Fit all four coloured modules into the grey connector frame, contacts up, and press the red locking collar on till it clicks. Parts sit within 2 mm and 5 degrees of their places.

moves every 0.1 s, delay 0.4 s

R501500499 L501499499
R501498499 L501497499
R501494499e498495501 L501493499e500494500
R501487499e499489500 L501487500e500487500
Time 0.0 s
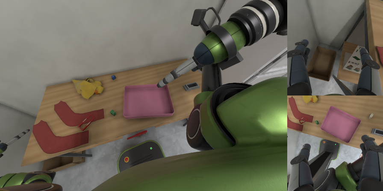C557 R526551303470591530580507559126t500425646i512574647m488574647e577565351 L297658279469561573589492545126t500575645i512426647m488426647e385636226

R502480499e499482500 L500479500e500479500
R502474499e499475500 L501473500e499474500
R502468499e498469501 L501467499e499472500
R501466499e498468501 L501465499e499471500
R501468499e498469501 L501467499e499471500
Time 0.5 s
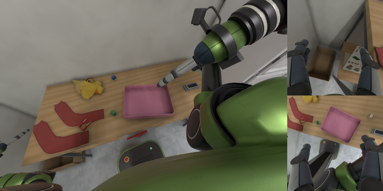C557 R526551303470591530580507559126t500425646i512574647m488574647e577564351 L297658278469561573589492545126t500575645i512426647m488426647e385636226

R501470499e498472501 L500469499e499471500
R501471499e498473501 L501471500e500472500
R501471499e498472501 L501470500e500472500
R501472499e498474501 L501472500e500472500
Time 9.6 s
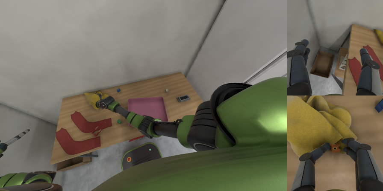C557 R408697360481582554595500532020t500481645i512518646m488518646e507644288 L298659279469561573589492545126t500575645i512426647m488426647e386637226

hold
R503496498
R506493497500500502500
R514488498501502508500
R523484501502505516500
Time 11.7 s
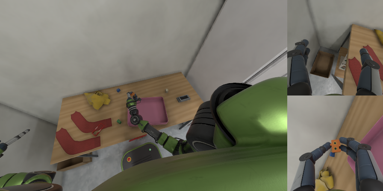C557 R484669366510534594554577466019t500482644i512518646m488518646e556655255 L297659279469561573589492545126t500575645i512426647m488426647e385636226

R592511507478548506500
R591511507475548509500
R591510507474548513500
R590509509474547517500
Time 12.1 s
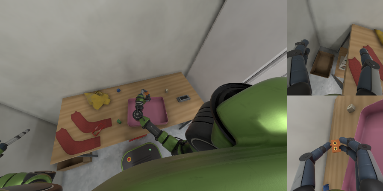C557 R514672369552547572527571435019t500482644i512518646m488518646e552656257 L297659279469561573589492545126t500575645i512426647m488426647e385636226

R591507511476546520500
R592506513478545522500
R594508514481545523500t500510497i500489496
R594510514483545523500
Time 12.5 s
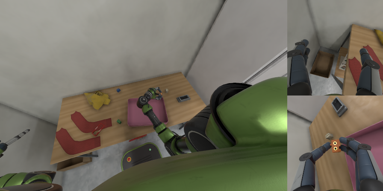C557 R544676369570568523479550416019t500482644i512518646m488518646e544656267 L297659279469561573589492545126t500575645i512426647m488426647e385636226

R590515511485545520500
R581518507486543516500
R565520502488537511500
R548520499490529506500
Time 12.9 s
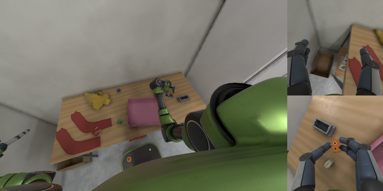C557 R572679372550583475431521430019t500482645i512518646m488517646e543652289 L298659279469561573589492545126t500575645i512426647m488426647e385636226

R530517497493518503500
R516513497496510501500
hold
hold
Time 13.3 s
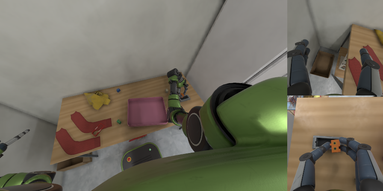C557 R593686372520583448406500465019t500481645i512518646m488517646e553643310 L297658278469561573589492545126t500575645i512426647m488426647e385636225

hold
hold
R501500499
hold
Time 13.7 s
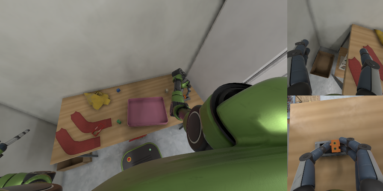C557 R597689372514581443404498473019t500481645i512518646m488517646e556640314 L297658278469561573589492545126t500575645i512426647m488426647e385636225

hold
R501501499
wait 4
R500500500
R500500501
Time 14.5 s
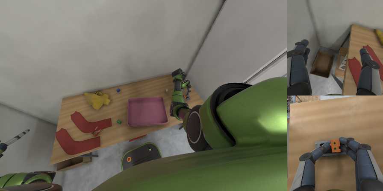C557 R597690372515581443404499473019t500481645i512518646m488517646e556640314 L297658278469561573589492545126t500575645i512426647m488426647e385636225

R499501502
R499502502
R500503501
R500504500
R501504499
R501504499
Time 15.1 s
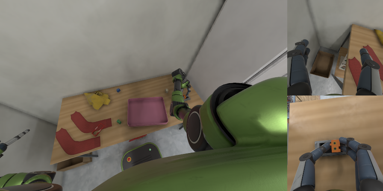C557 R597690372515581443404498473019t500481645i512518646m488517646e555640314 L297658278469561573589492545126t500575645i512426647m488426647e385636225

R501503499
hold
hold
hold
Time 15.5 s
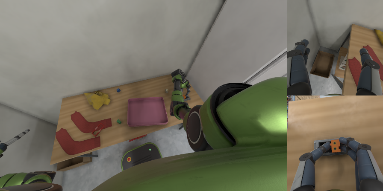C557 R597691373515581443404499473019t500481645i512518646m488517646e556640315 L297658278469561573589492545126t500575645i512426647m488426647e385636225

R500501499
R500502499
R499504498501500500500
R500505498
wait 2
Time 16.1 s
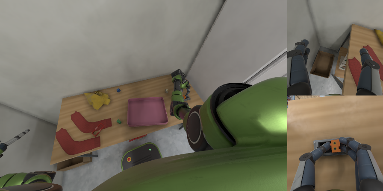C557 R597692372515581443404499473019t500481645i512518646m488517646e555640315 L297658278469561573589492545126t500575645i512426647m488426647e385636225

hold
hold
R501501500
R501502500
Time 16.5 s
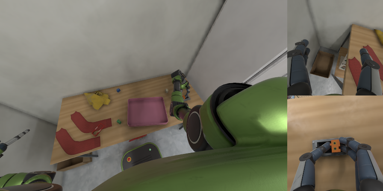C557 R597693372515581444404499473019t500481645i512518646m488517646e555640314 L297658278469561573589492545126t500575645i512426647m488426647e385636225

R502503500
hold
R502502500
hold
hold
